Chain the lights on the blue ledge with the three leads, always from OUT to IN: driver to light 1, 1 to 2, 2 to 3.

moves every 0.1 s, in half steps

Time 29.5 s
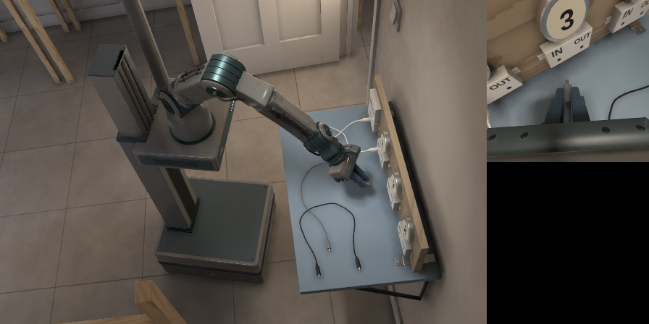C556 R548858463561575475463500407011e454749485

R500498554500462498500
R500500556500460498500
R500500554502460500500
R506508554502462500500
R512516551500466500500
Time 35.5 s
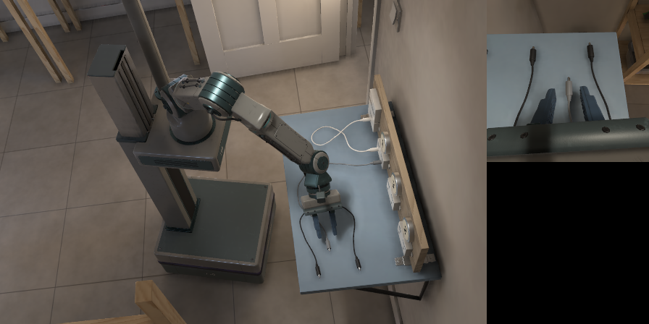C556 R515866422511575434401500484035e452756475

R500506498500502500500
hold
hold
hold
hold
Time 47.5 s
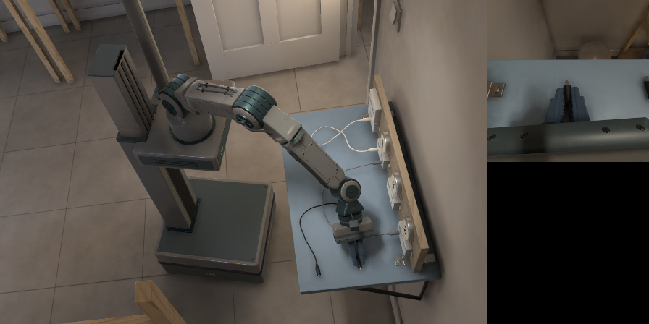C556 R537873402512573433401501483010e472774476

R504486500500494502500
R508466499500486500500
R512446499500476500500
R516442501498468498500
R520456503496464498500
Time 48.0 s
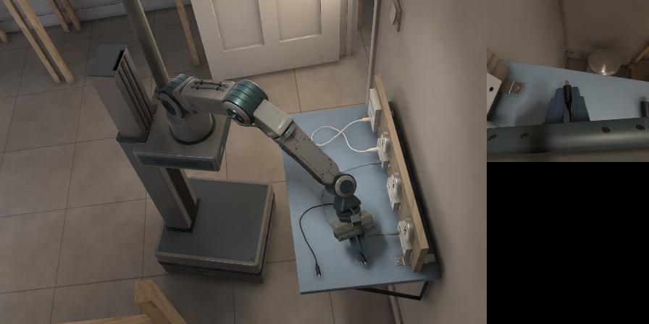C556 R540862402525572435407500464010e466767476

R520476503494464496500
R518490501494464494500
R518496501494462494500
R518498505494462496500
R516498505496462496500
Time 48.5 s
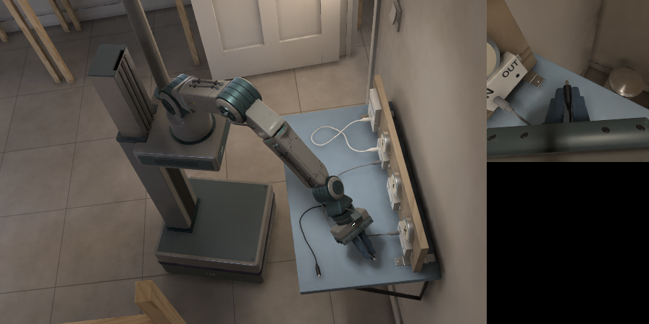C556 R545860403549567444425500434011e462764475

R516498503496462496500
R518496503498462496500
R518496505500462498500
R517498507502460502500
R514500505502460504500
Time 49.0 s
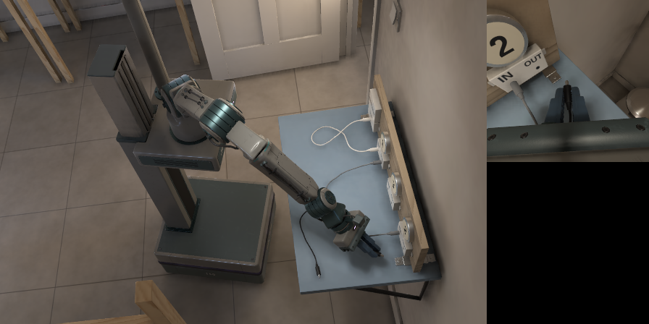C556 R550859404566567465453500412011e451768463

R515502507502462506500
R515500507503464508500
R513500507503464508500
R513502507503464508500
R512502505502464506500
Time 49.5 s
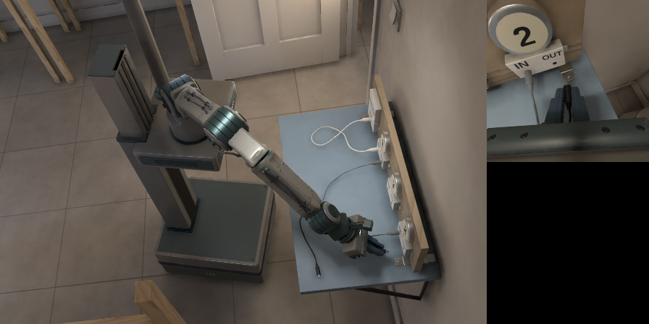C556 R553860406569572489485500401011e453773460

R515504507502464504500
R517508509500468502500
R523508506500478500500
R526504504500486500500
R518500503
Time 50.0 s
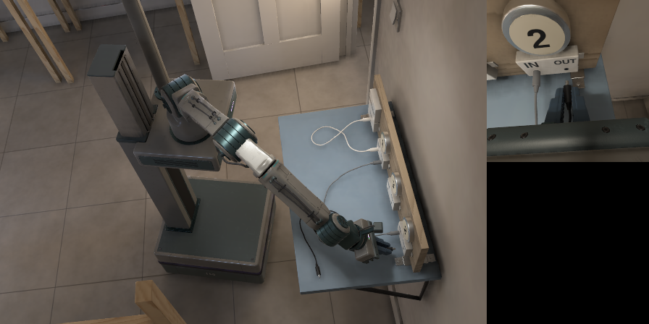C556 R558861407568573505507500400011e457783458

hold
R500500500
hold
hold
hold
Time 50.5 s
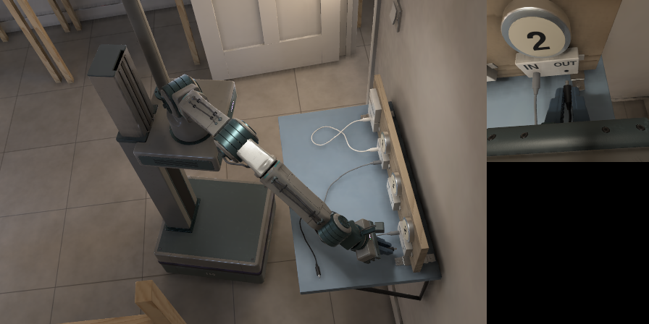C556 R559861407568573505507500400011e458784458

R512500501
R524502500500502500500
R526502500
R520500501
R518498501
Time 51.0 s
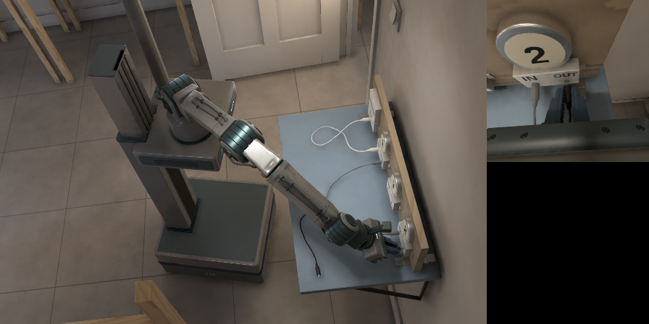C556 R564861408568573504506500400011e461787459

R522500502
R528500502
R532500502
R532500502
R528500502
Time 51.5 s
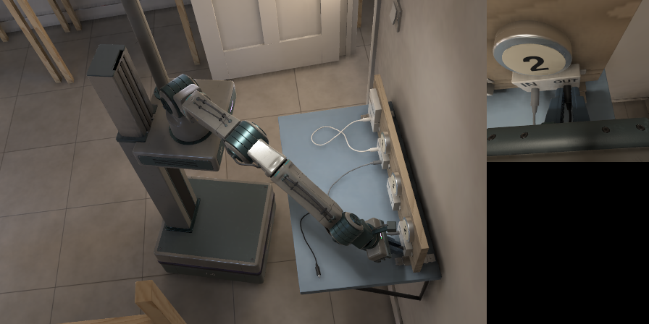C556 R566861408567574505506501400011e464791460

hold
hold
R510500501
R498500500
R496500500
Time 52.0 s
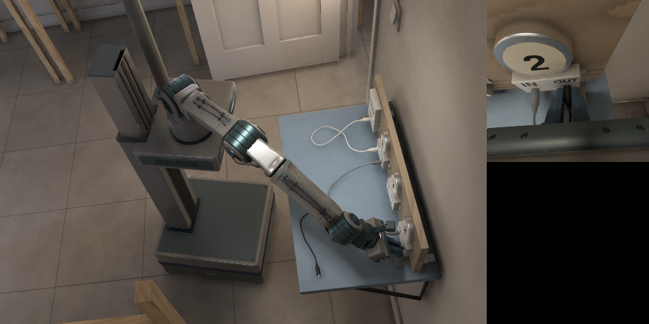C556 R566861408568573504506500400011e463789460

R498498500
R498498500
R498498500
R498498500500500498515
R496498500
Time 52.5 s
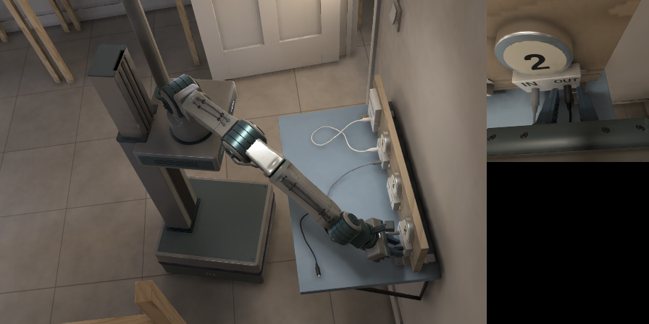C556 R565861408569573504506500400026e463789460

R496498498500500500500
hold
R500498500
R490486499500506500500
R476470498500512500500
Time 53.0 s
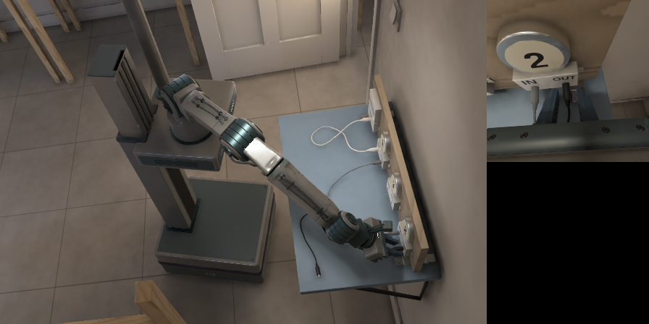C556 R563859407569573502503500400026e462786460

R458454495500520498500
R448450496500528498503
R448466496500534496500
R452486495500536496500
R454498495500538494500
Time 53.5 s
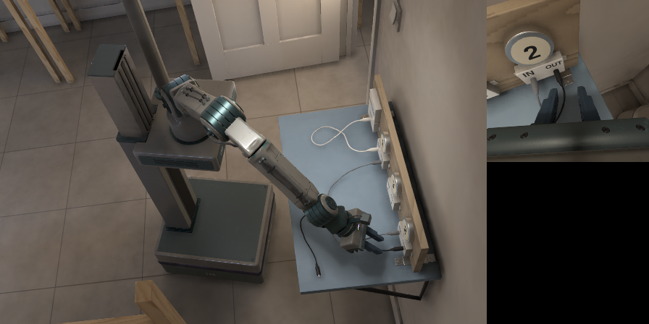C556 R550851406569570482474500403029e451767464

R454498495497538492500
R454498497498536494500
R454500497498536496503
R454502497498536498500
R450502496498538498500
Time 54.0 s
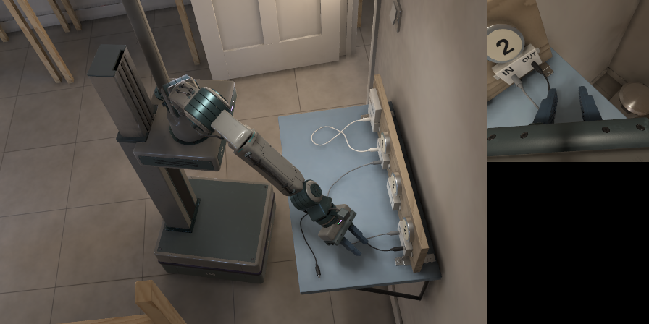C556 R537851405561567457443500418032e442759465

R450500498500538500500
R450504498504536504500e525468546
R452502499504536506500e540468559
R452502501504536506503e542472559
R448502500506538506500e538478555
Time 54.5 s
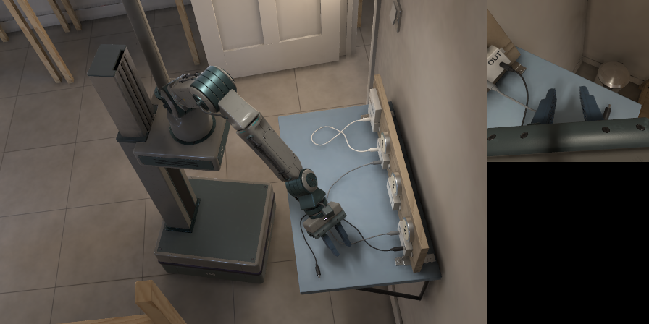C556 R524852404542570442419500442035e447751476

R450502500508538505500e531484546
R450506500508536505500e520490531
R450510498506536506500
R449518494504534504500
R455526491504532502500
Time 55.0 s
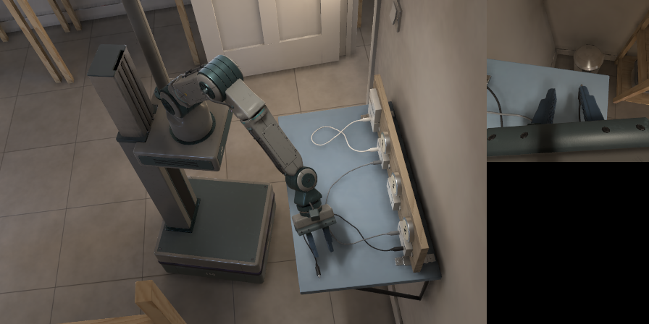C556 R510854403519575436404500472035e452749483

R467528488502526500500
R477524488500518500500
R487514493
R496504498500502500500
R500500500
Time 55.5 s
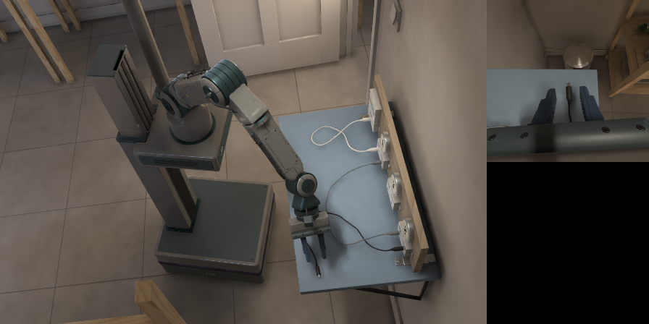C556 R506859401512575435402500482035e454752481

hold
R500504500500500500496
R502520496500502500500
R503538490500504502494
R503546488
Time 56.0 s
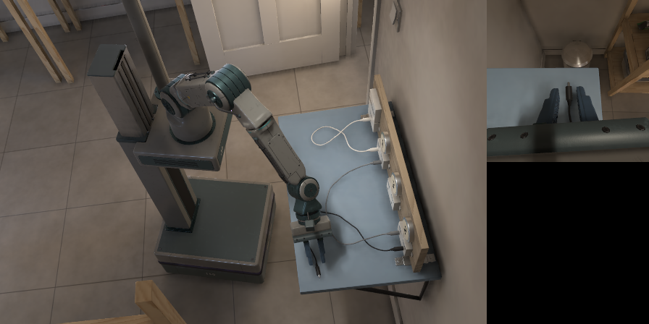C556 R507864400510575435401500484025e456755479

R501544488500502500500
R501536492
R502530494
R502524496
R502518496
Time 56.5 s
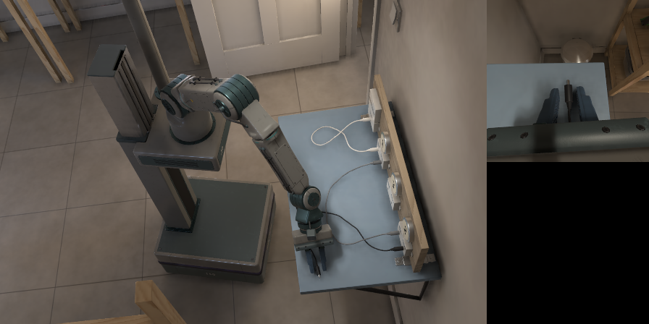C556 R507873398510575435401500485025e461761476

hold
R500508498
R500508498502500500475
hold
hold
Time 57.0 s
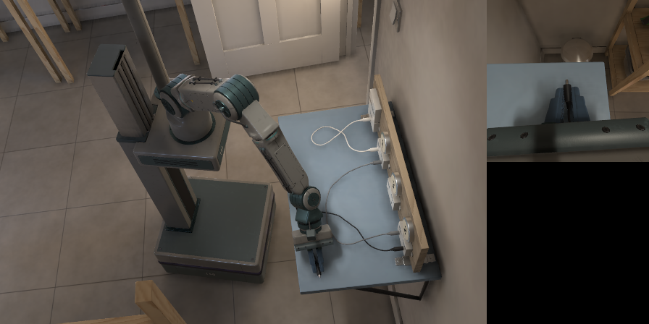C556 R507873398510575435401500485011e461762476

hold
hold
hold
R504488500500498500500
R508466503500496502500
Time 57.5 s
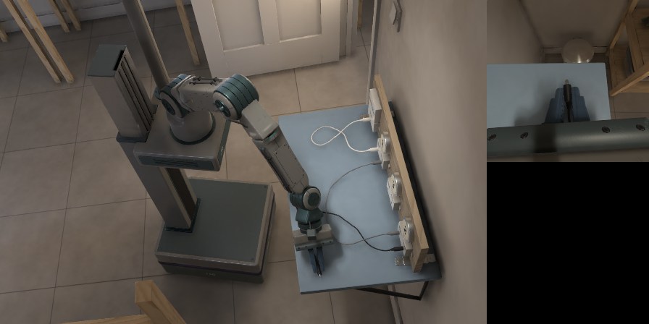C556 R508871398511575435401500484011e461761476

R511432509500492500500
R515414519500486500500
R526422530500476500500
R537444541500468500500
R541470547500464500500
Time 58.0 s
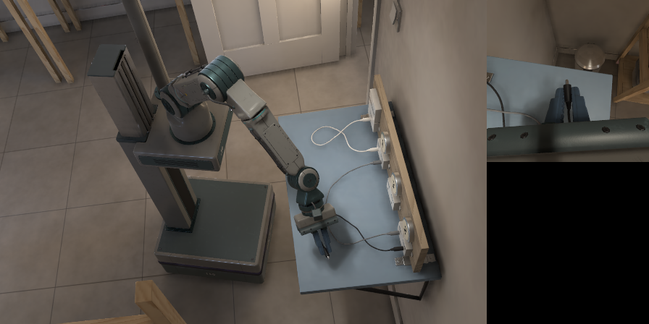C556 R514853406524575438407500464011e453750483

R542492551500462500500
R542502551502462500500
R542502551502462500500
R542500551500462500500
R542500551500462500500
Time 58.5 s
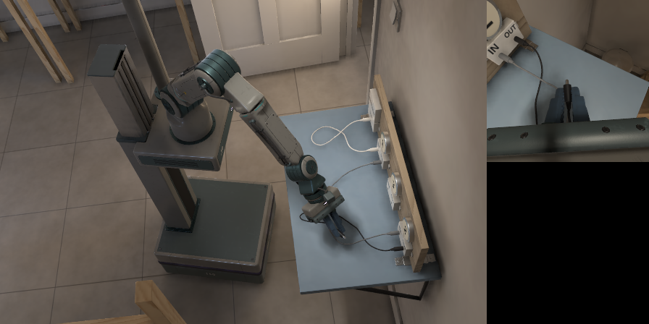C556 R526853420543575450425499434011e451747485

R542500551502462498500
R540502551502462498500
R538500551500462500500
R540500553500462500500
R540502553500462500500
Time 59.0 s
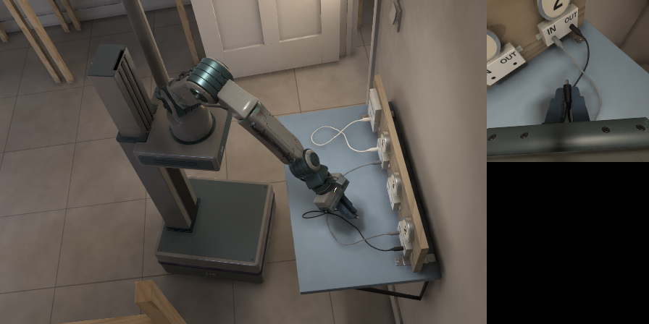C556 R536853434558575469453500412010e446747480

R540502551502462500500
R540500553502462500500
R538500555500462498500
R538502553500462498500
R536506550500464500500
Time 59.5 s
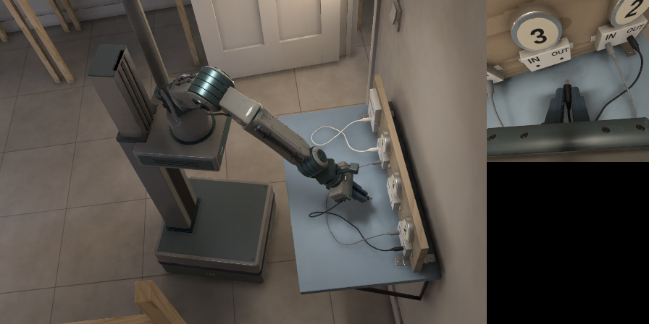C556 R547854448565575491486500401010e446751476

R534522552500466500500
R531538546502468500500
R530534530502478500500
R529524518500488500500
R519510511
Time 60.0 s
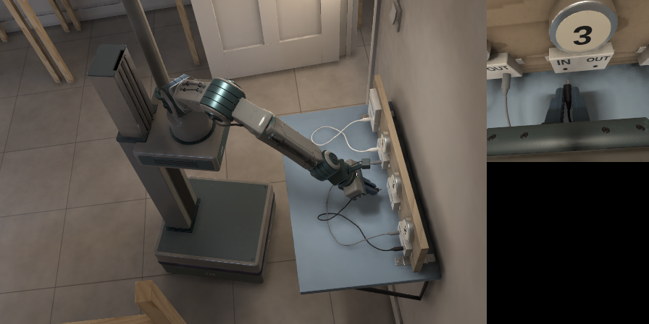C556 R555861457565576505507500400010e452758472

R506504502
hold
hold
hold
hold
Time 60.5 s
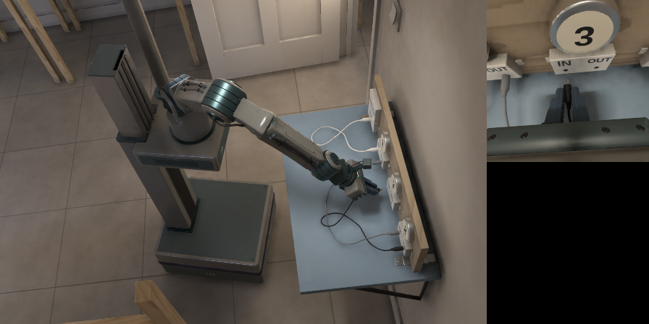C556 R555861457565575505507500400010e453759472

R510500501
R520500505
R522500504
R520500501
R520500501
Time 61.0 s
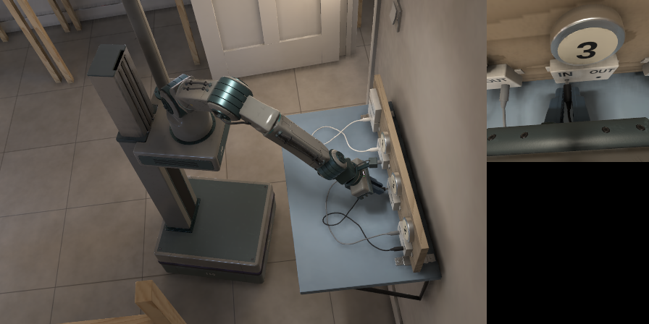C556 R560861458565575505507500400011e457760474

R522500502
R526502502
R530502502
R530502502
R528502502
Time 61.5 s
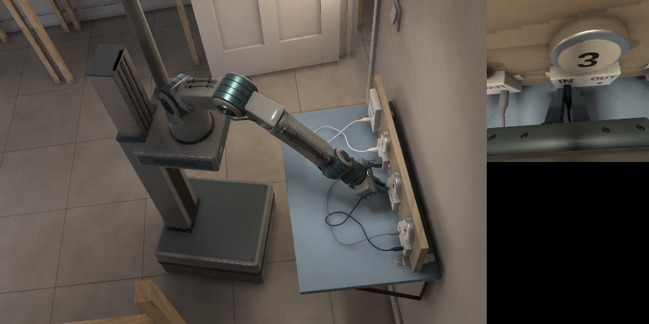C556 R562861458564577505507501400011e461761477

R522500502
hold
R520500503
R508500501
R496500500
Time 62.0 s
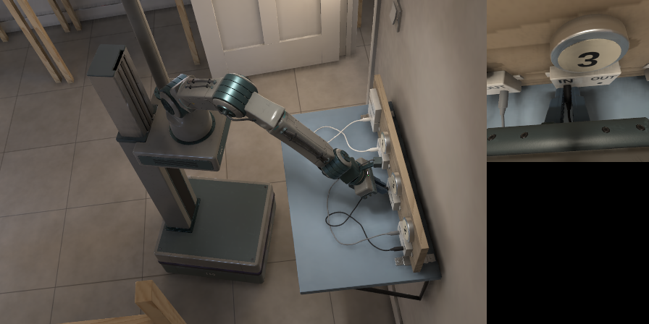C556 R562862458565576504507500400011e460761477

R494498500
R494498500
hold
hold
R498498500500500500500 B500500500
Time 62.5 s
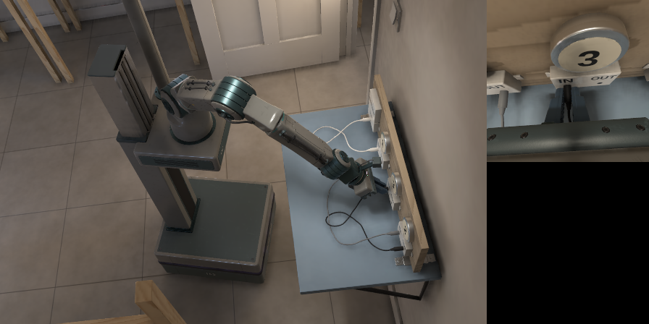C556 R562862458566575504507500400011e459761475

hold
hold
hold
R500498502500500500515
hold
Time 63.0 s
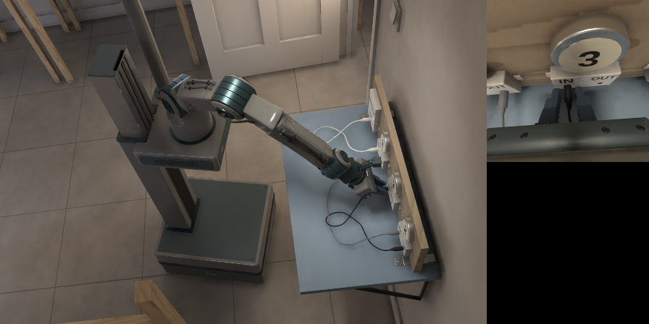C556 R562861458565575504507500400026e459761476

hold
hold
R494496498
R480482499
R462464499502500498509
